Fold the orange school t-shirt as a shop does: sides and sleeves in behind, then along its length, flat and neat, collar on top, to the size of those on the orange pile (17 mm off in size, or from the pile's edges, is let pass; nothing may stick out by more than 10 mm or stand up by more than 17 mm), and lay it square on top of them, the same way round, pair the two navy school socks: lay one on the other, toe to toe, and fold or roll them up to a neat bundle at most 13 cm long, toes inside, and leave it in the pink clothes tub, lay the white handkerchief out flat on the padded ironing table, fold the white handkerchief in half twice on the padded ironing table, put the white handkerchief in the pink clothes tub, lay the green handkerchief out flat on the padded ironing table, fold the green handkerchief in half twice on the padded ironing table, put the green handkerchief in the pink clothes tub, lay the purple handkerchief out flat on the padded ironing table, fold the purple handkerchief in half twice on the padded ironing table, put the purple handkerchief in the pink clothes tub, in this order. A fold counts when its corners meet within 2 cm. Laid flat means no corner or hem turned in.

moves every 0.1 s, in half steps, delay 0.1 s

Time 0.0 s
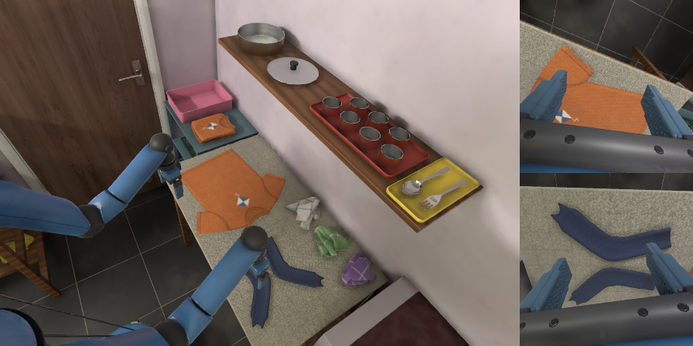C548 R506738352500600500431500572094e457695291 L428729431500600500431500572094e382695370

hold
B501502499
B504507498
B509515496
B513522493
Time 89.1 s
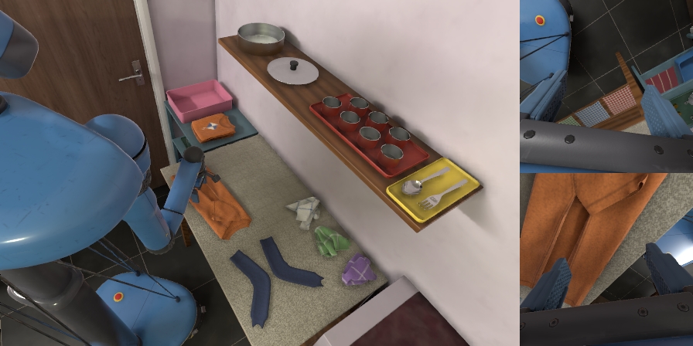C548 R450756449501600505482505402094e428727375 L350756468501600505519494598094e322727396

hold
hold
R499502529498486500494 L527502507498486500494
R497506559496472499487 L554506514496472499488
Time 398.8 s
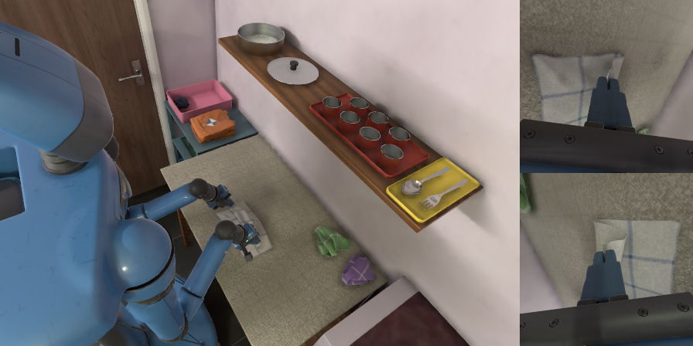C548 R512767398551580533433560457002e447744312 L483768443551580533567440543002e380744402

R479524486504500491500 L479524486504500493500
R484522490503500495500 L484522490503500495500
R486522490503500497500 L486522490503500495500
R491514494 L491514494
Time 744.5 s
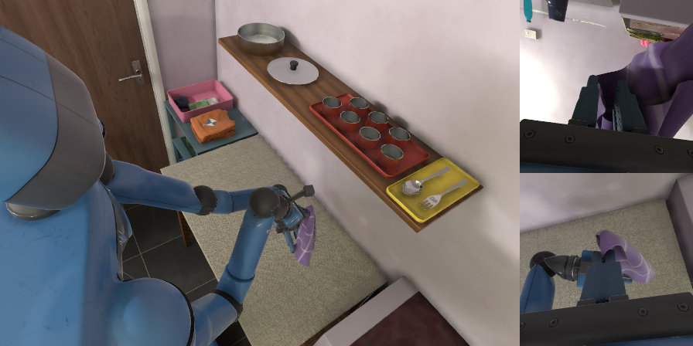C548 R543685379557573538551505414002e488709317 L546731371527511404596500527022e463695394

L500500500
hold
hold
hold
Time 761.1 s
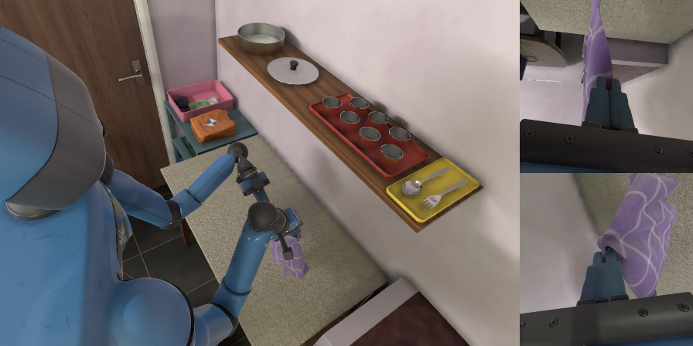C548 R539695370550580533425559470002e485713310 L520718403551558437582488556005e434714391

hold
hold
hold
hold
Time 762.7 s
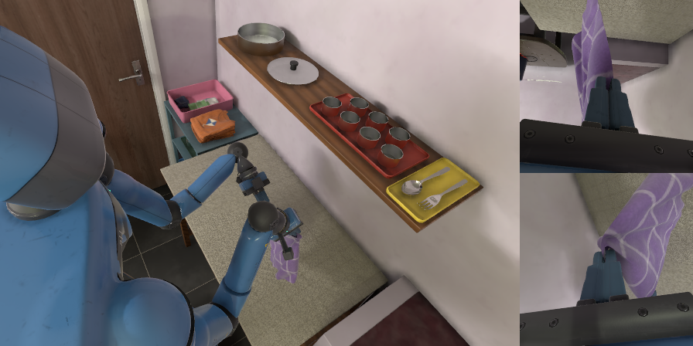C548 R539695370550580533425559470002e485713310 L520718403551558437582488556005e434714391

hold
hold
hold
hold
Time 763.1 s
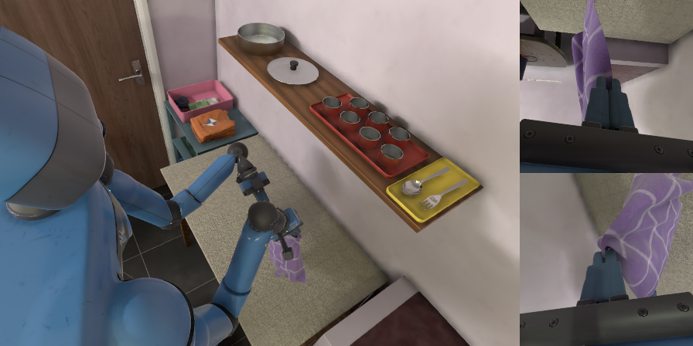C548 R539695370550580533425559470002e485713310 L520718403551558437582488556005e434714391

hold
hold
hold
hold
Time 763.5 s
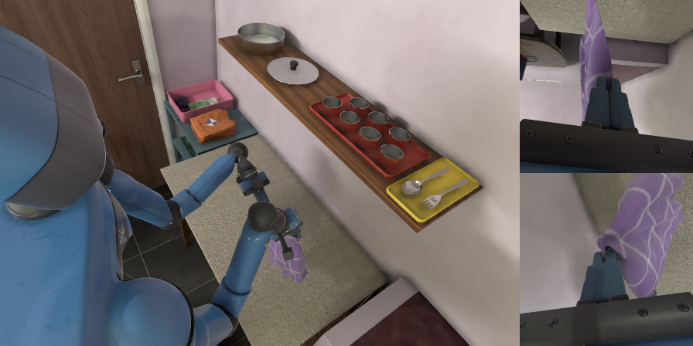C548 R539695370550580533425559470002e485713310 L520718403551558437582488556005e434714391

hold
hold
hold
hold
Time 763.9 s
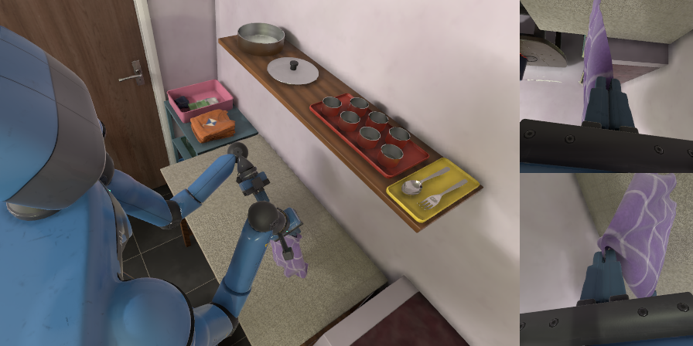C548 R539695370550580533425559470002e485713310 L520718403551558437582488556005e434714391

hold
hold
hold
hold
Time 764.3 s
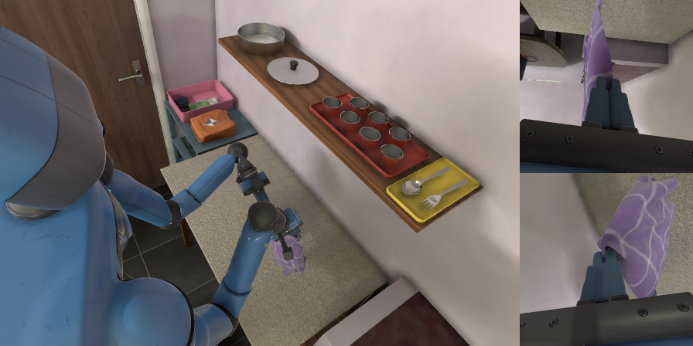C548 R539695370550580533425559470002e485713310 L520718403551558437582488556005e434714391

hold
hold
hold
hold
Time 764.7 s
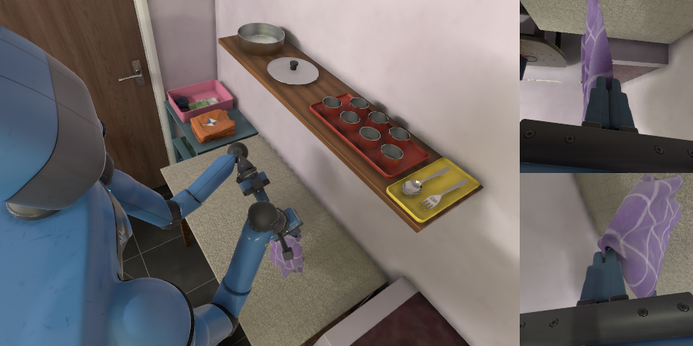C548 R539695370550580533425559470002e485713310 L520718403551558437582488556005e434714391

hold
R499504498507512504500 L496496501508498500500
R499508498514524510500 L491492502516494502500
R497508495515528512500 L489492503518494502500
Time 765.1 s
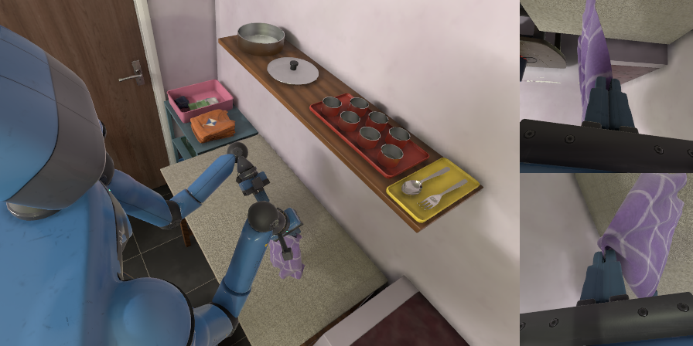C548 R539696370550580533423559475002e485713309 L520718403552559438582487556005e434714391

R495508495514528512500 L489492503518494501500
R497510497514526512500 L489492503516494500500
R497510497515526512500 L489492503516494502500
R497510497516526510500 L490492506518494502500
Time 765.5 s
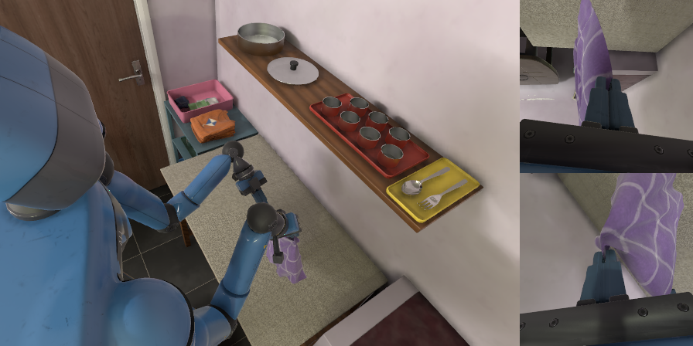C548 R538698369550581532415552501002e484714308 L517716404554568451579479558005e432715388

R497510495514526510500 L490492506518494502500
R497510495514526512500 L489492503518494502500
R497508497515528512500 L489490503518494501500
R497508497515528512500 L488490505518494501500
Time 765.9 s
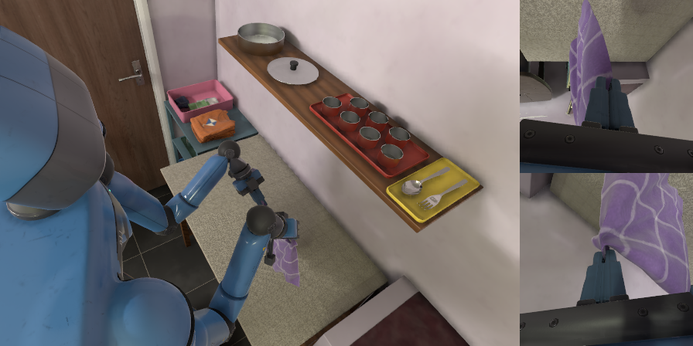C548 R537700368549581531413544522002e483715307 L515715405555575462577473559005e431716386

R497510497514526512500 L488492505518494502500
R497510497514526512500 L491492504516494502500
R497510495515526512500 L491492504516494502500
R497510495516526510500 L488492505518494502500
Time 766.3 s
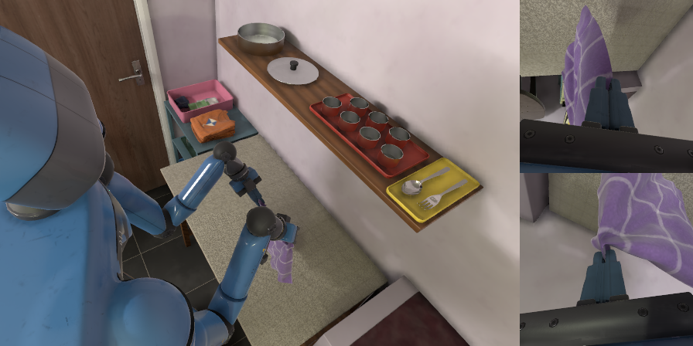C548 R537703368548582530417533544002e482715306 L512713406555580476574466558005e430717384

R497508497514526510500 L488490505518494501500
R497508497514526512500 L488490505518492501500
R497510497515526512500 L489490503518492502500
R497510497515526512500 L489490503518494502500
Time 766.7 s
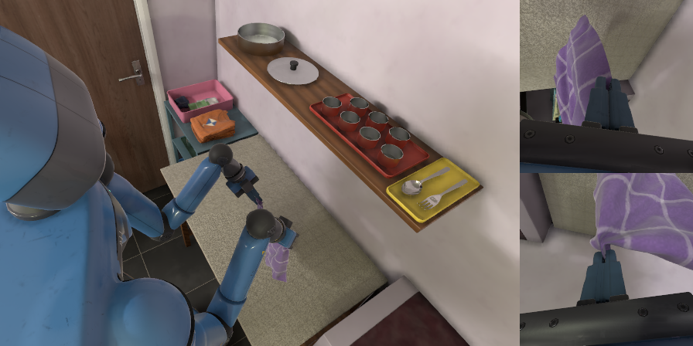C548 R536705367547583530425520564002e482716304 L510711407556583490571459557005e429717381

R497508497515526512500 L490490506518494502500
R497510495514528512500 L490490506518494502500
R499508498514526510500 L488490505516494502500
R498504500509514506500 L491494502510496501500
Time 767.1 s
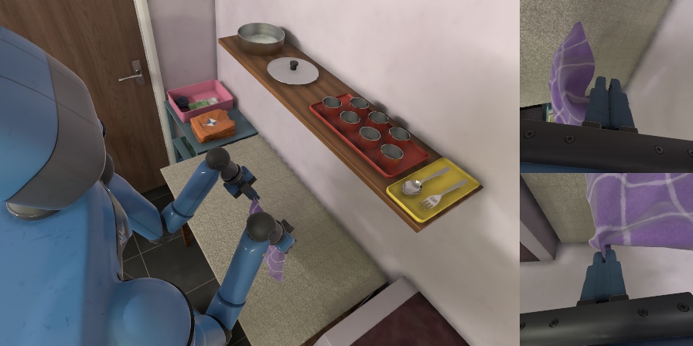C548 R535707366545584530439505579002e481717302 L508708408554584504569452554005e429718379

hold
hold
R500500500
hold
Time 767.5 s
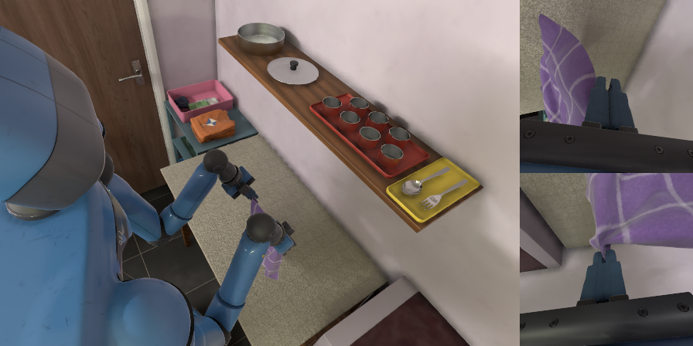C548 R535708366545584530444500583002e481717302 L507708409554584509569450553005e428718378

hold
L500500500
hold
hold
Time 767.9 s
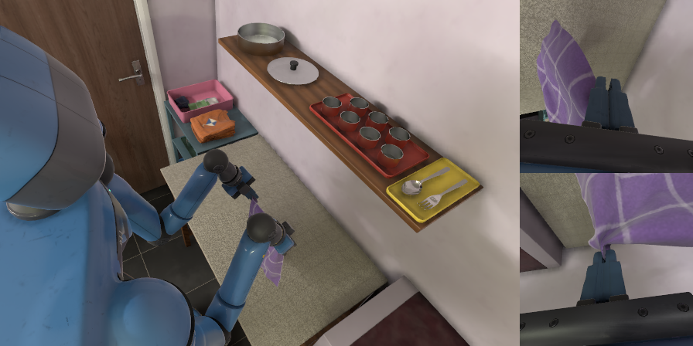C548 R535708366545584530444500583002e481717302 L507708409554584509569450553005e428718378

R500500500500502500500
hold
hold
hold
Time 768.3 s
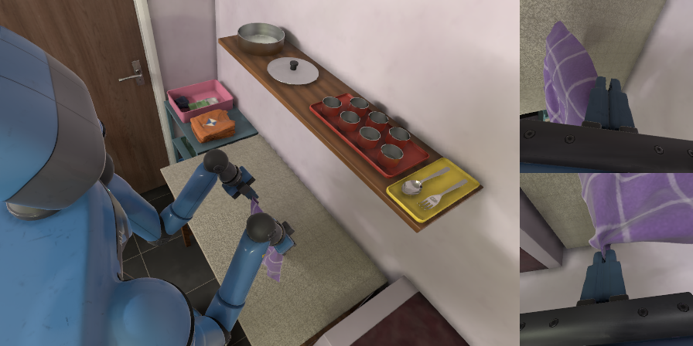C548 R535708366545584530445500584002e481717302 L507708409554584509569450553005e428718378

hold
hold
hold
hold
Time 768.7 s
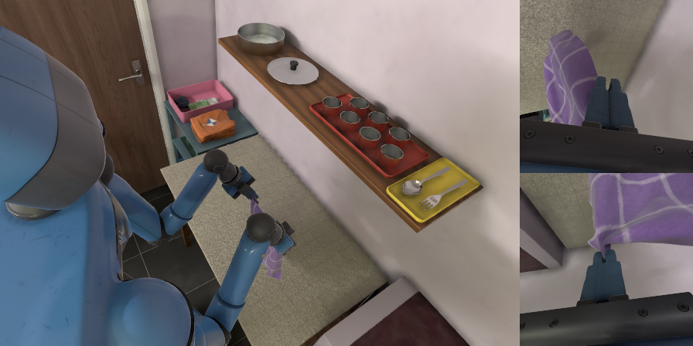C548 R535708366545584530445500584002e481717302 L507708409554584509569450553005e428718378

hold
hold
hold
hold
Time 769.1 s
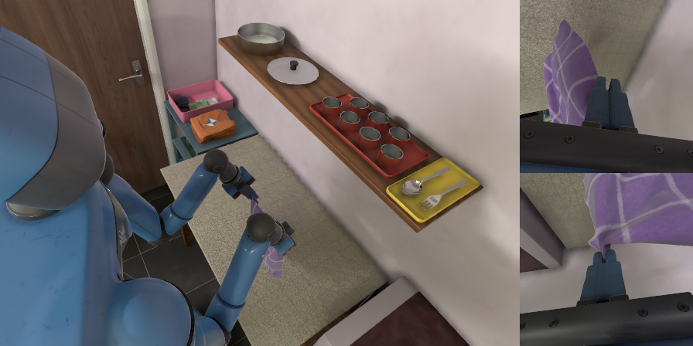C548 R535708366545584530445500584002e481717302 L507708409554584509569450553005e428718378

hold
hold
hold
hold
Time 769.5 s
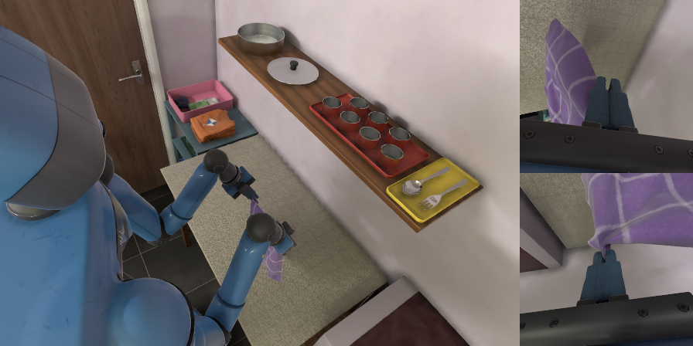C548 R535708366545584530445500584002e481717302 L507708409554584509569450553005e428718378

hold
hold
hold
hold
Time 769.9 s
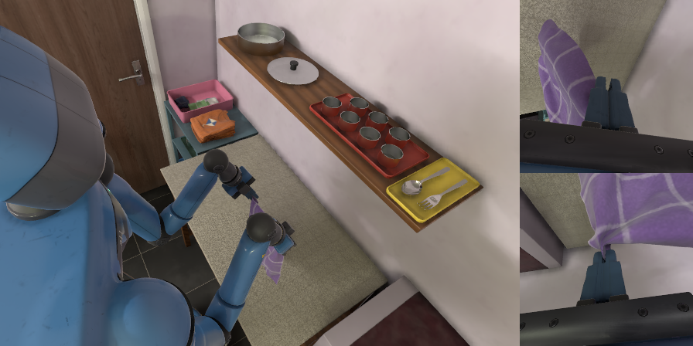C548 R535708366545584530445500584002e481717302 L507708409554584509569450553005e428718378

hold
hold
hold
hold
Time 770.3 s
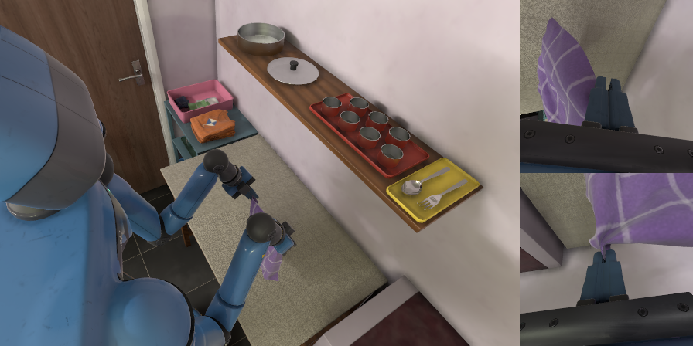C548 R535708366545584530445500584002e481717302 L507708409554584509569450553005e428718378

hold
hold
hold
hold
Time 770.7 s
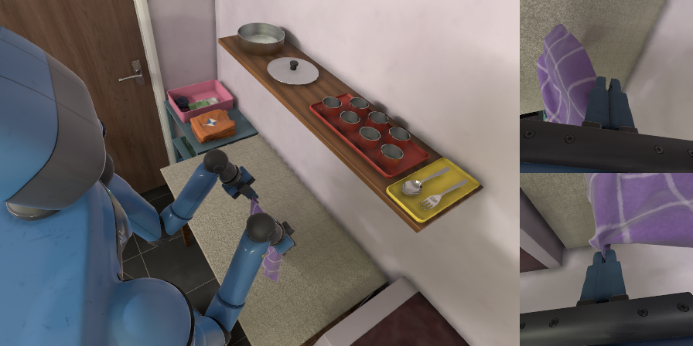C548 R535708366545584530445500584002e481717302 L507708409554584509569450553005e428718378

hold
hold
hold
hold
